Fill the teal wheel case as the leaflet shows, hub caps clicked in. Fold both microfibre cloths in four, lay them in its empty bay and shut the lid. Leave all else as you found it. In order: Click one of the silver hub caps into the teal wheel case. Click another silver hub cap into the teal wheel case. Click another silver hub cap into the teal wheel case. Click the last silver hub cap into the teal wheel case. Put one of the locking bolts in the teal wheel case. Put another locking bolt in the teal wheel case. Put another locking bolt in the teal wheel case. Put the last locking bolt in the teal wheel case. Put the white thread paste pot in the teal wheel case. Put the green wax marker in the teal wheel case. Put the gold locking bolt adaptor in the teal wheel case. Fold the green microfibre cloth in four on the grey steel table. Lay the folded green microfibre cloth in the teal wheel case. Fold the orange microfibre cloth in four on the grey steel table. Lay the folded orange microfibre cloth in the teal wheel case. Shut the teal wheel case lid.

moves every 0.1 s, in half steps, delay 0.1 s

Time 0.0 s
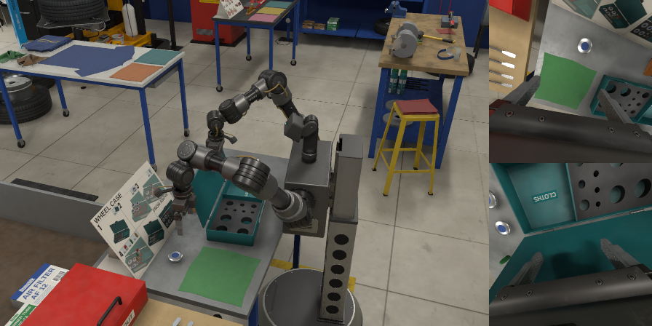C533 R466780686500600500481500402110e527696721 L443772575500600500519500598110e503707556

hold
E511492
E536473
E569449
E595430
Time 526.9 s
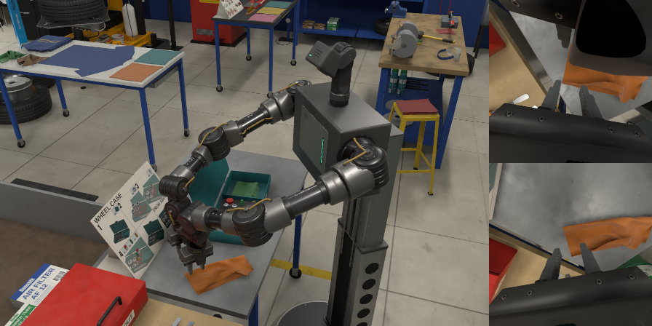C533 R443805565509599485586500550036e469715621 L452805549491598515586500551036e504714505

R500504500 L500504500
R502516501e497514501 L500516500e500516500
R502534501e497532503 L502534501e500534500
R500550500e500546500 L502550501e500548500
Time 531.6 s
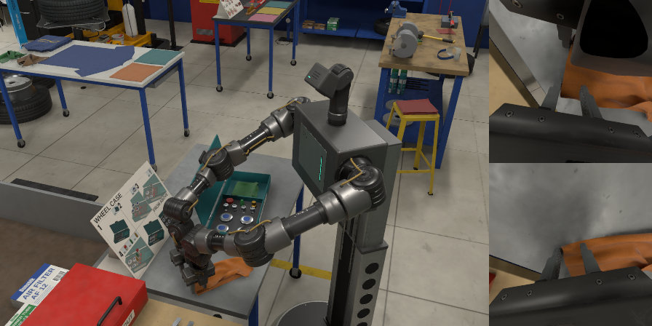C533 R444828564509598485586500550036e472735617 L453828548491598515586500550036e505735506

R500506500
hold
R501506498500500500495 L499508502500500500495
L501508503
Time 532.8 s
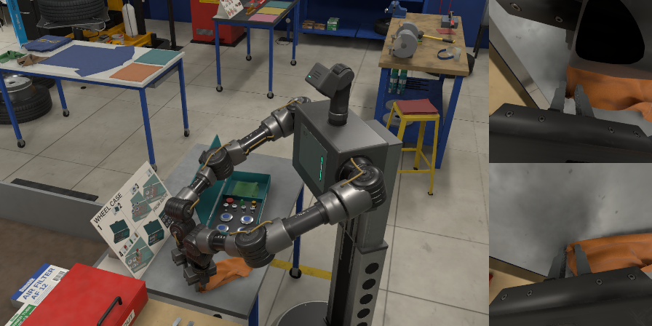C533 R445828564509599485586500551018e472736619 L454828548491598515586500550018e505735505

R505508504498500499497 L504508502500500500496
R505508504 L506508502
R505506504500500500497 L506508502498500499497
R506506502 L506508502
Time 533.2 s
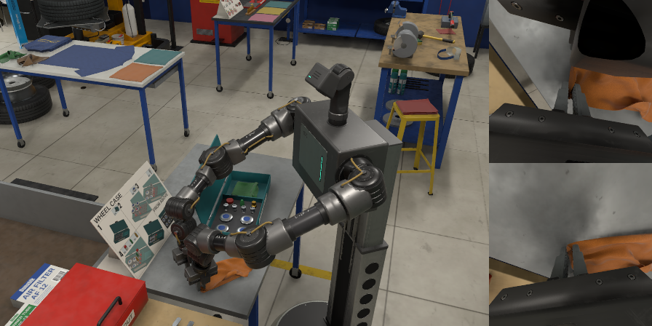C533 R446828565509598485586500551010e471736622 L455828549491598515586500550010e505735504

R505508504 L506508502
R505508504 L507508503
R507508505 L507508503
hold
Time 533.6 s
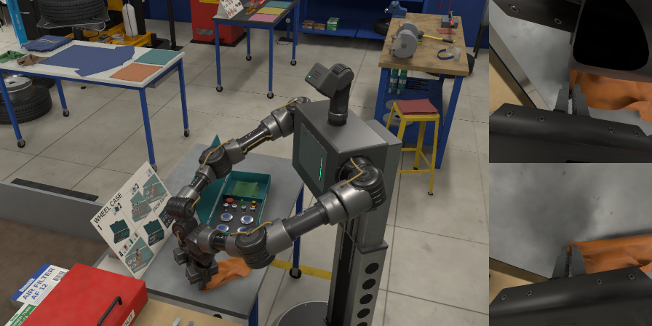C533 R447828565508598485586501551007e470737623 L456828550491598514586501550008e505736504

R503506503 L504508500501500498500
L503508499
R502508501
hold
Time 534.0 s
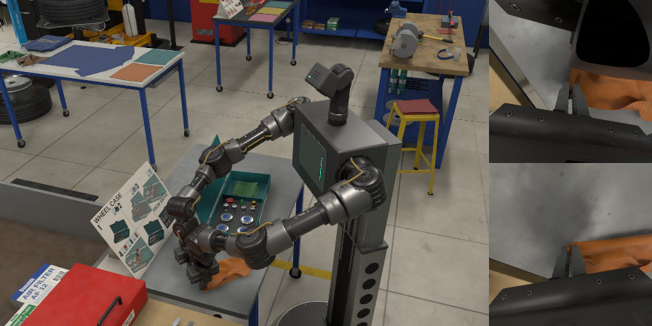C533 R447828566508598485586501551007e470737624 L456828550491598515586500550008e506736504

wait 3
R502506501 L502506501
hold
R502504501
hold
L500504500
R500502500
hold
L503502499
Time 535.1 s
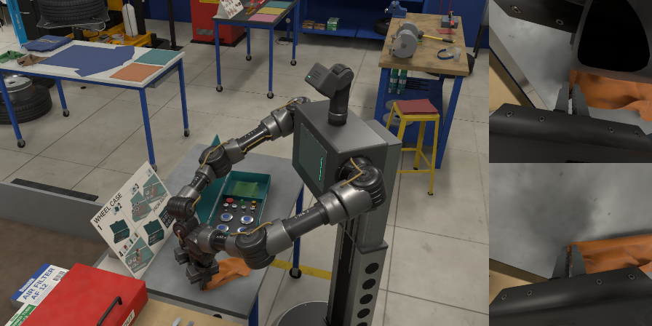C533 R447828566508598485586500551007e470737624 L456828550491599515586500550008e505736504

R502500501 L503500499
R502492501 L502494501
R502484501 L502486501
R504474502500500500495 L504474502
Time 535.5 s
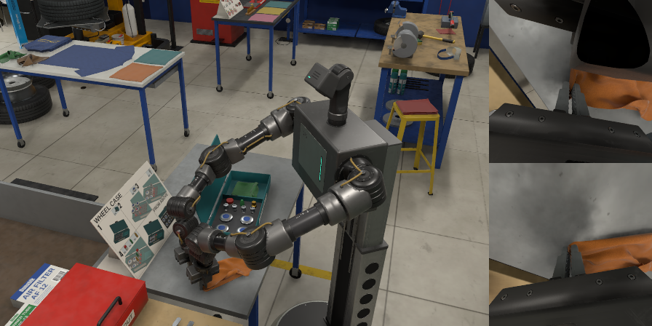C533 R448828566509599485586500551005e469737625 L457828550491599515586500550007e505735504

R507468503 L507468503
R510464507 L512464507
R514464508 L514464508
R515464511 L516464509
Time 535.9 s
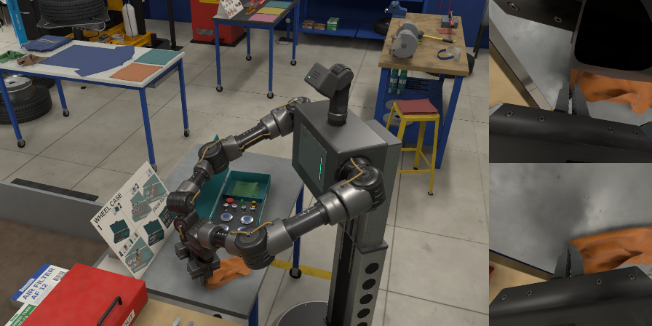C533 R449822566508599485586500551004e467734628 L458822551491599515586500550007e505733501

R516468509 L516468509
R510480507 L510480507
hold
hold
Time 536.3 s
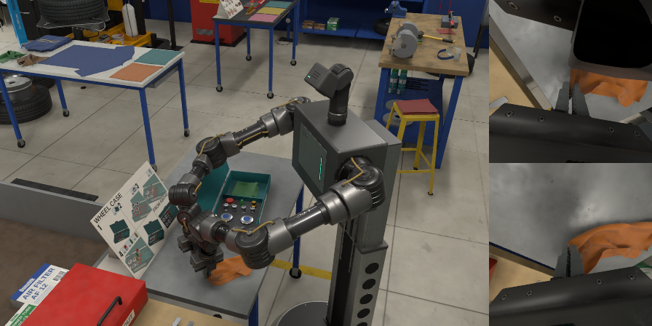C533 R452816568508599485586500551004e465732633 L461816552491599515586500550007e505730499

hold
hold
R504484502e493484506 L503484503
R509468504e486468512 L508468506
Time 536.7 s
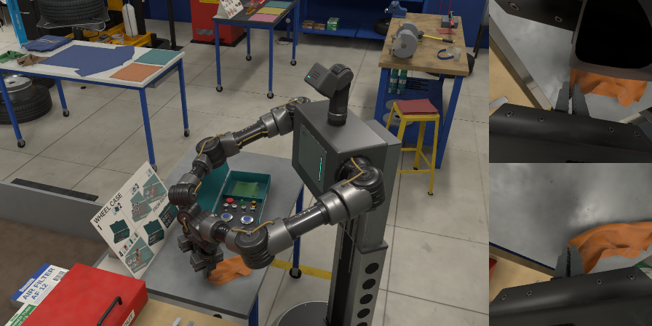C533 R452816568509599485586500551004e465732633 L461816552491599515586500550007e505730499

R512448507e481450518 L512448507
R516438509e479438519 L516438509e494452489
R516430509e481428518 L517430507e490436487
R516430509e485424515 L517430507e492432488
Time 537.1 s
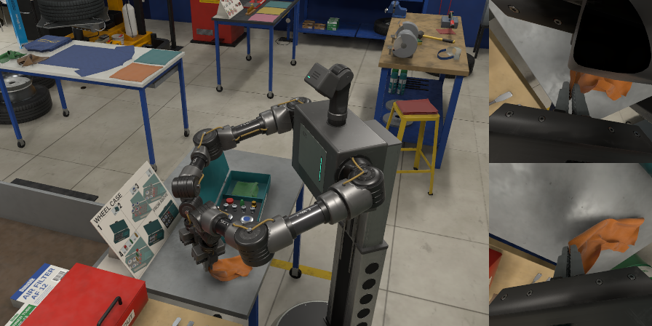C533 R454806569508599485586501551004e461723636 L463806554491598515586500551007e504724497

R514430508e488422512 L514430508e492430492
R512430507e491428511 L512430507e495426496
R510430507 L510430507
R508428506e499430508 L508428506e498424499
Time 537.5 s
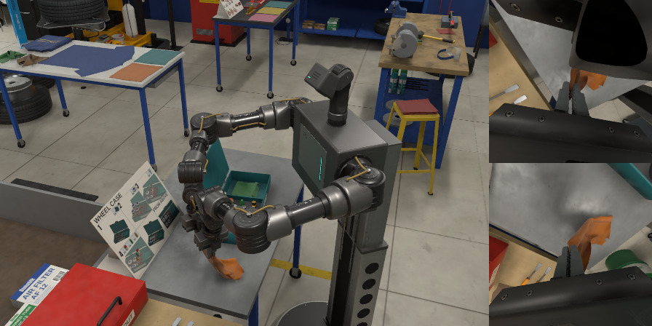C533 R457792571508599485586500551004e459708639 L466792555491598515586500551007e503709495

R507434505e500436506 L508434506e501418503
R507438503e501442507 L507438505
R506452502e503456503 L506452502
R504466502e504462502 L504468502
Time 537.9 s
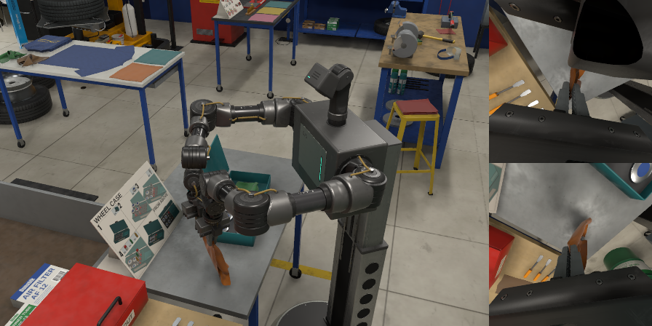C533 R458778572509599485586500551004e459695641 L467778556491598515586500551007e503694495

R502484501e503476503 L502484501
Re501490503
hold
hold
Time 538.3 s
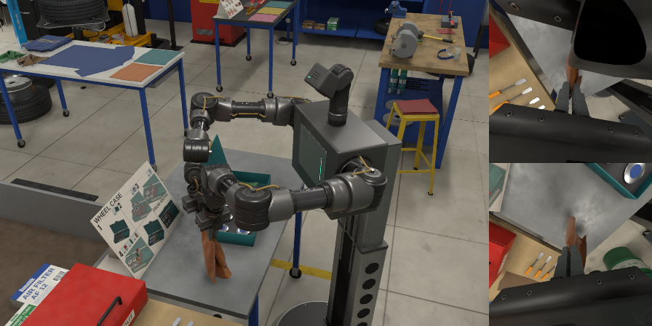C533 R459773572508599485586500551004e459689641 L468773557491598515586500550007e503691495

hold
R501492498e500494500 L500494500e501494498
R501478498e500480500 L500478500e501478498
R500460500e500464500 L500460500e501462498
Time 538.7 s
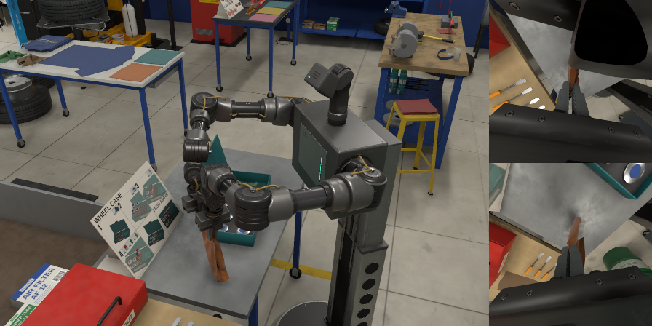C533 R459773572509599485586500551004e459689641 L468773557491599515586500550007e503691495

R502448501e499452502 L502448501e501452498
R502446501500502500500e501448503 L502446501e501450498
R502456501e500456500 L502454501e501456498
R500460500e500460500 L500458500e501458498
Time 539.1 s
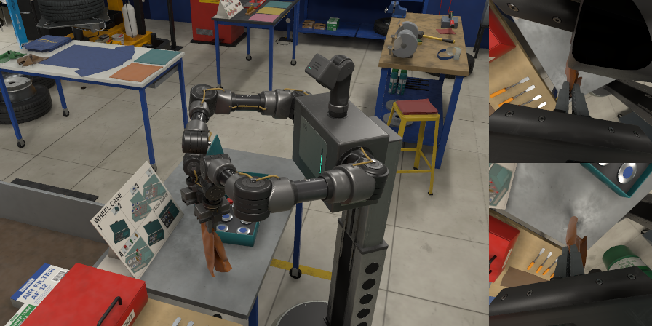C533 R459764572509598485586500550004e459680641 L468765557491598515586500550007e503682495

R498464499e500462500 L498464499e501462498
R498474499e498470499 L498476499e498472499
R500490500 Le498490499
L502500501
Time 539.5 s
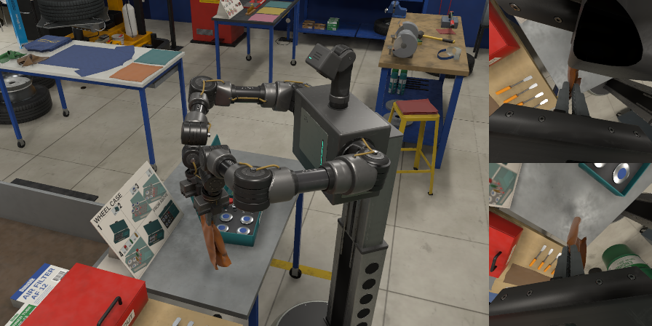C533 R459756572509599485587500550004e459672641 L468756556491598515586500550007e503674495

hold
hold
hold
hold
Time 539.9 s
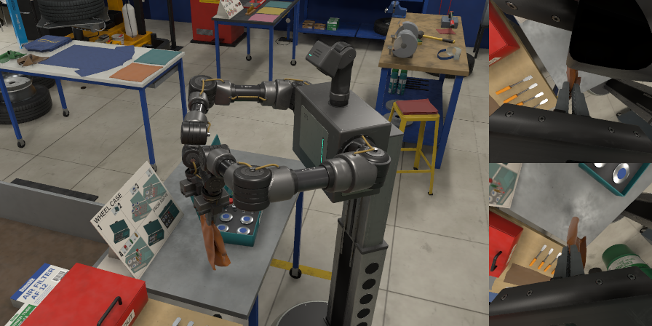C533 R459756572509599485587500550004e459672641 L468756557491599515586500550007e503675495

hold
hold
hold
hold
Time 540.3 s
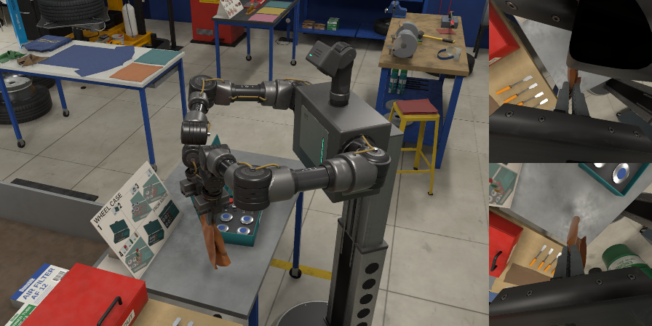C533 R459756572509599485587500550004e459672641 L468756557491599515586500550007e503674495

hold
hold
hold
hold
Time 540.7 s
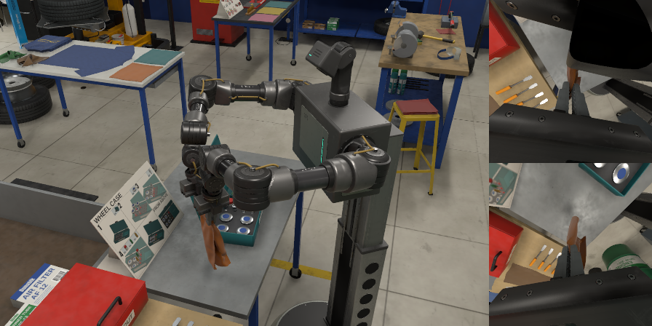C533 R459756572509599485587500550004e459672641 L468756557491599515586500550007e503674495

hold
hold
hold
hold
hold
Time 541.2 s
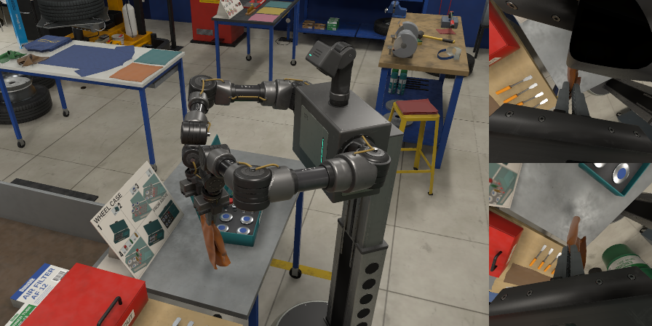C533 R459756572509599485587500550004e459672641 L468756557491599515586500550007e503674495

hold
hold
hold
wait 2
R493502495 L490502492500502500500
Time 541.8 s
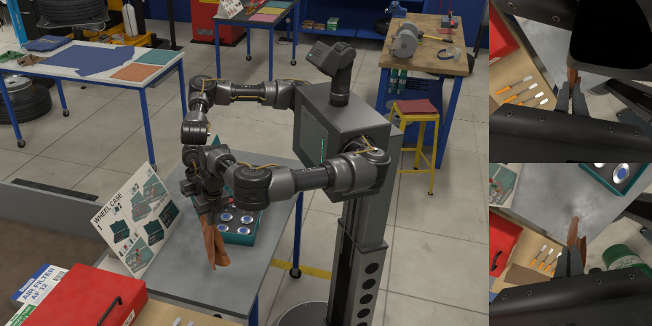C533 R459756572509599485587500550004e459672641 L468756557491599515586500550007e503674495

R484506487500504500500 L480506485500504500500
R474510478500506500500 L471510477500506500500
R469512472500508500500 L463512469500508500500
R464512467499508502500 L460512466502510501500
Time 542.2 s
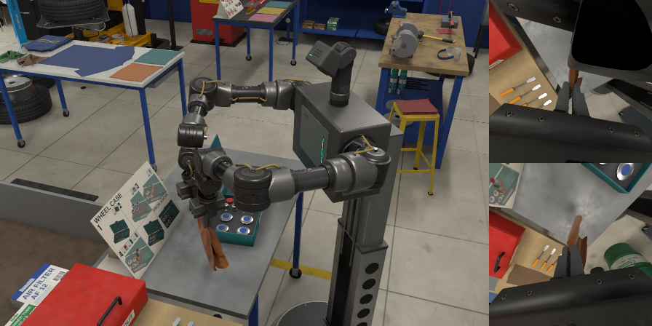C533 R455757569509598485588500548004e459673639 L463757553492599515588500547007e503675495

R466512468499510502500 L460512466502510501500
R465514470499510502500 L459512468499508502500
R467514471500508500500 L460512470499508502500
R465512470500508500500 L460512470500508500500
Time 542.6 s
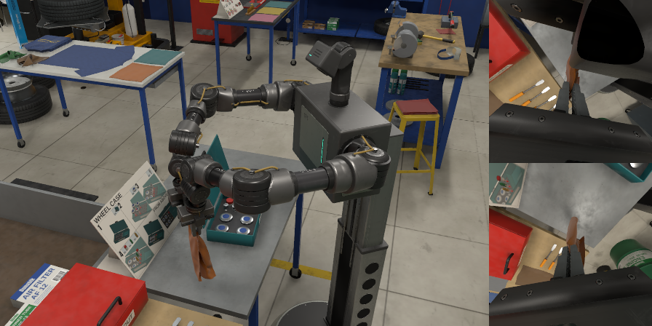C533 R448760563507598484591500542003e461676631 L456760547493598516591500542007e503677494

R465512470499510502500 L459512468500508500500
R465514470499510502500 L459514468499510502500e493500517
R468518473499508502500 L463518469499510502500e492502518
R475528481500508500500 L473528478500508500500
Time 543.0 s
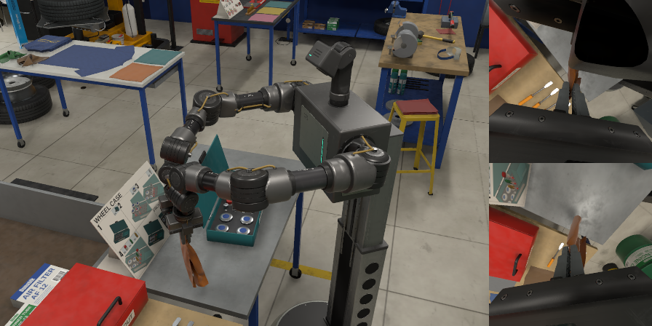C533 R440763556506598484593500536003e464678622 L446763540494598517594500535007e502678497

R488538488 L483540489500504500500
R498544499 L496544498
R506542507499502502500 L506540507
R509534510 L509532510
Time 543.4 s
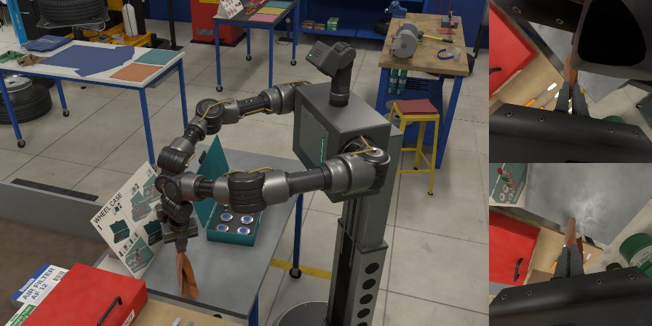C533 R438771555506598484594500533003e466684616 L444771537494598517595500533007e501682500

R509524510 L508524512
R515518517 L514518519
R521518526 L521518526
R523518533 L524516532
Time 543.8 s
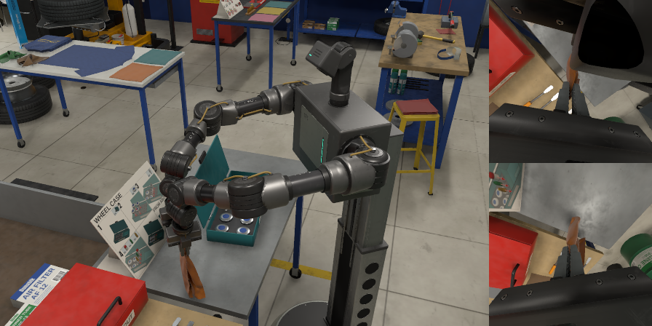C533 R440776557505598483594500533003e465688620 L446776540494598517595500533007e500686500

R524516536 L526518537
R524516536e486502544 L524518536
R525518534 L525518534
R524518532 L525516532
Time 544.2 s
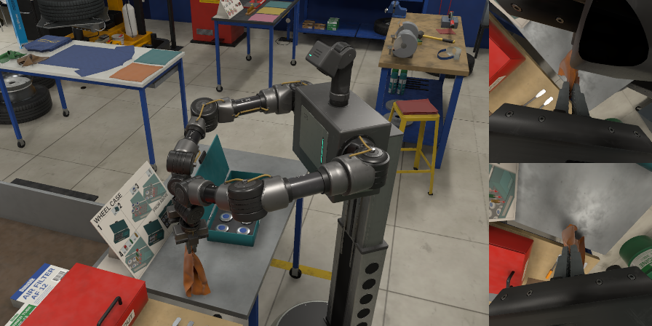C533 R445779564505598483594500533003e461689629 L451780547494598517594500533007e500689501

R525516532 L525516532
R525516534 L525518534
R523516533 L523516533
R522516535 L523516533e497508512
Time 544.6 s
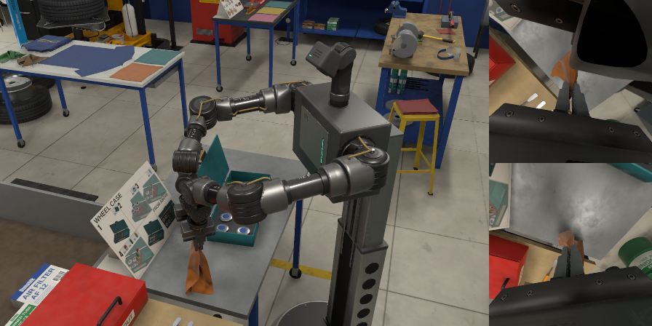C533 R450783571505598483594500533003e459691637 L456784555494598517594500533007e500692502

R522516535 L523514533e496506514
R525516534 L523514533
R524516532 L525516534
R523516533 L524516532
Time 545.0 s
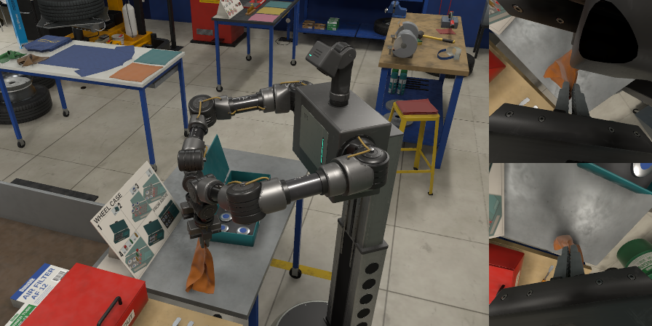C533 R455787579505598483594500533003e458694645 L461787562494598517594500533007e499694505

R522514531 L522514531
R513508521 L513508521
L505502509
hold
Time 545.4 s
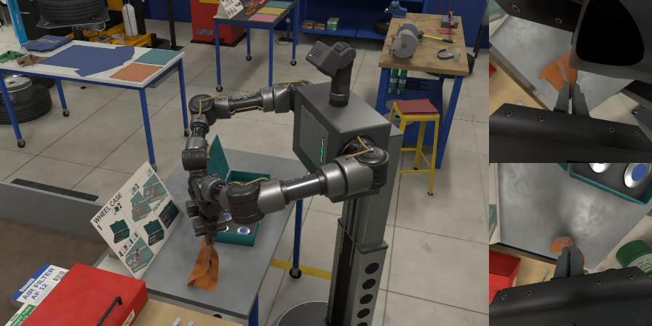C533 R459789584505598483594500533003e458696651 L464789567494598517594500533007e499697508

R501500498
L501500498
hold
hold
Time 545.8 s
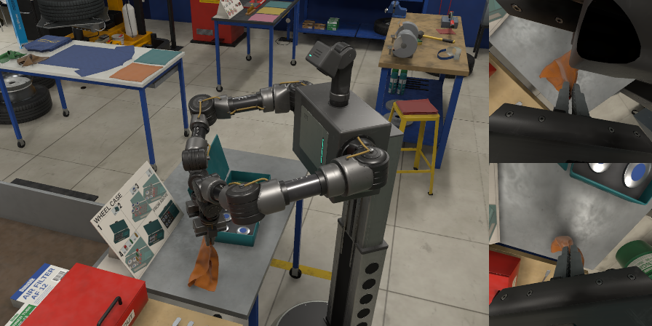C533 R459789584506598483594500533003e458696651 L464789567494598517594500533007e499697508

R508500501500498500500 L510500502
R517500501500496500500 L519500501500496500500
R525502502500492500500 L532502502500492500500
R532502502500490500500 L539502506500490500500
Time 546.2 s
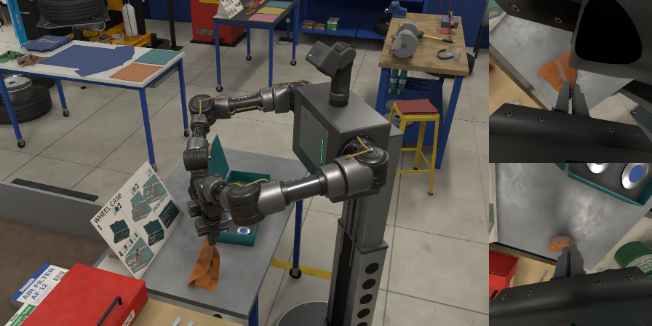C533 R461789584506598483594500535003e458696651 L467789567494598517594500535007e499697507

R535502504500490500500 L543502507498490499500
R537502505500490500500 L541502506498488499500
R535502504501488498500 L541504506500488500500
R535504504501488498500e500498494 L542504504500490500500e503504493
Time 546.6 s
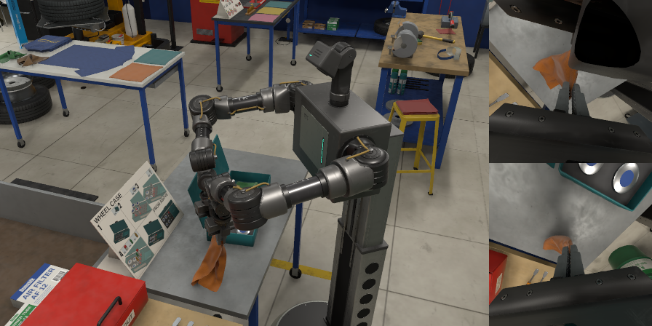C533 R468790585507598484591500542003e458697651 L475790568492599515591500542007e500699505

R536504502500490500500 L542506504500490500500
R534506501500490500500 L542506504500490500500
R535508504500490500500 L543508507500490500500
R534508506500490500500 L542508509500490500500
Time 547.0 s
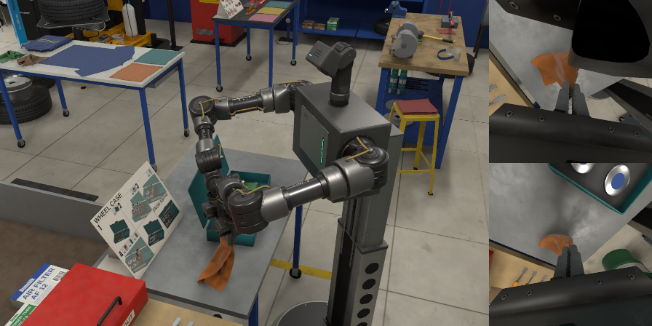C533 R475791585509598485587500549003e458697650 L484791569491598515587501549007e501701503

R533508505500490500500 L538510507501490498500
R531508504500490500500 L534508506501492498500
R525506502500492500500 L527506503500494500500
R517504501 L521504502500496500500
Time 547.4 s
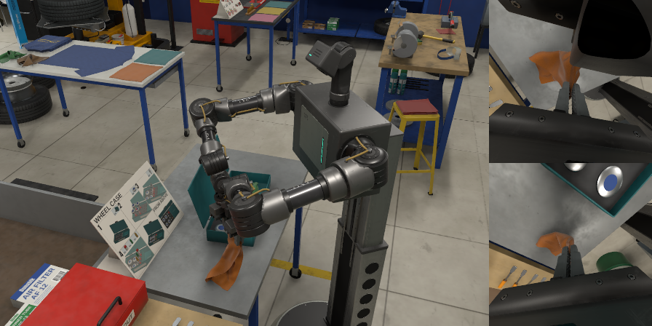C533 R482793586510598485584500555003e458699649 L492793571491598515584500554007e502704503

R509502499500498500500
hold
hold
hold
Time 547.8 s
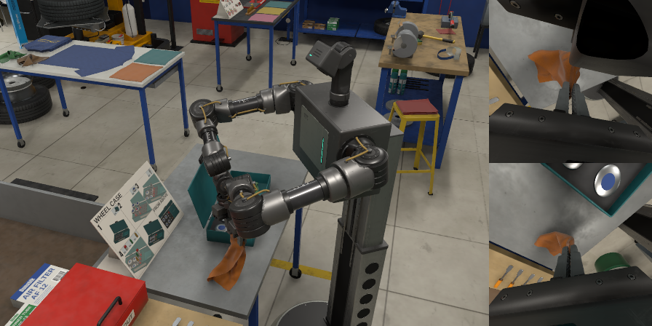C533 R483793586510598486583500556003e458700649 L494793571490598515583500555007e502705503

R493492495 L493492497
R485482489 L484484491
R475474483 L475474483
R469470480500502500500 L470470479498502499500
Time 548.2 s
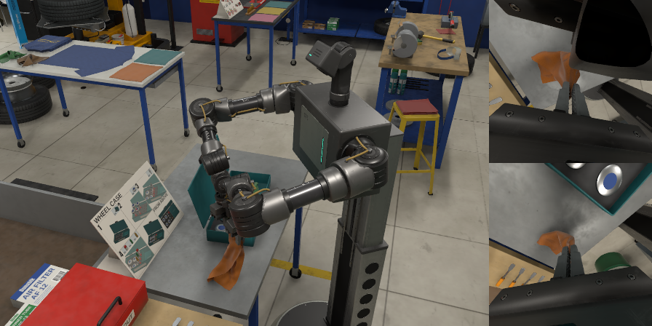C533 R481791585510598486583500556003e458698648 L491791570490598515583500555007e502704503

R465466479 L466466477
R465466479500502500500 L465466479500502500500e500464485
R467466480 L465466479
R466466477500502500500e500470485 L466466477500502500500
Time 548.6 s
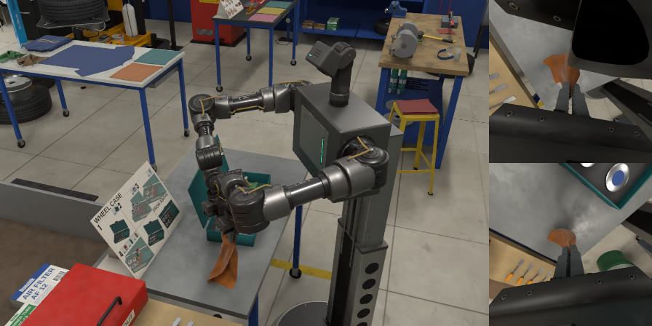C533 R474784581510598485584500555003e458693646 L484784565491599514584500554007e502697500

R466466477e500468480 L465466479
R464468476 L464468478
R464470478499502502500 L462470477499502502500
R461472479 L459472478
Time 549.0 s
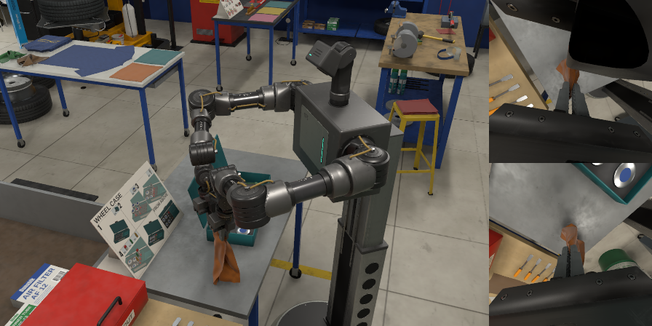C533 R467777576510598485584500554003e458687643 L477777561491599514584500554007e502691497

R461474479500502500500 L458474480500502500500
R458478480 L458478480
R457480479500502500500 L457480479500502500500
R455482479 L453480478
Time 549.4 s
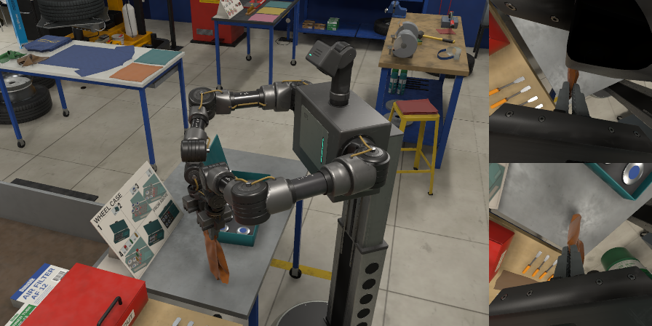C533 R458772572510598485585500553003e458684639 L468772556491599514585500553007e502687496

R456482481499502502500 L454482481
R456484481 L454484481500502500500
R454484481 L454482481
R454484481500502500500 L454482481
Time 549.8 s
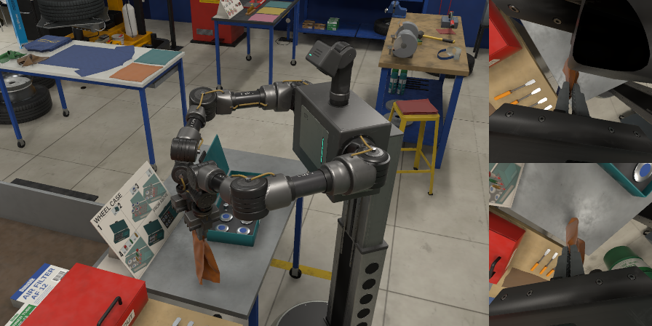C533 R449769567509598485586500552003e460681635 L458769552492599515586500551007e502684497

R458484480 L458484482499502502500
R464486483 L462486482
R471488488 L469488485
R478490491499502502500 L478492491
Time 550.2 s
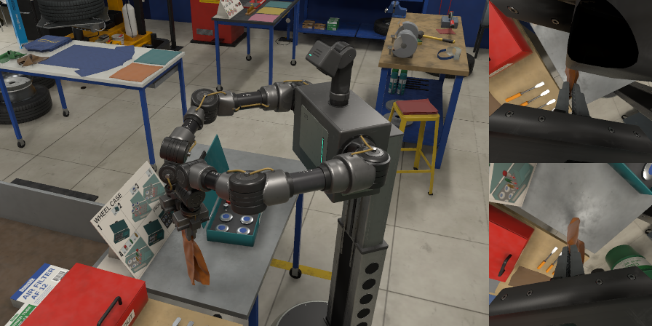C533 R441766564509598485586500551003e462680627 L450765548491599515586500550007e501681500

R489494495 L490496498
R496498498
L500498500
hold
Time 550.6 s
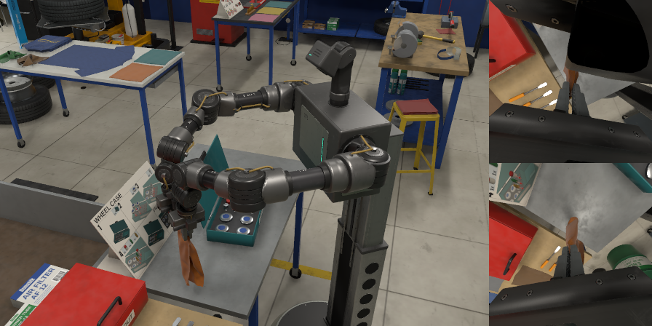C533 R438765563508598485587500550003e463679625 L448765548491599514586501550007e500681501

hold
hold
hold
hold
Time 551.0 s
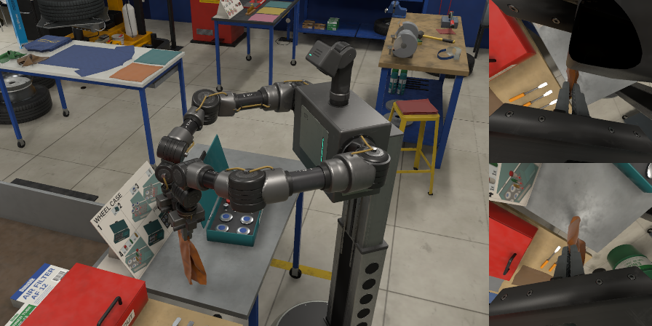C533 R438765563508598485587500550003e463679625 L448765547491599514586501550007e500681501

hold
hold
hold
hold
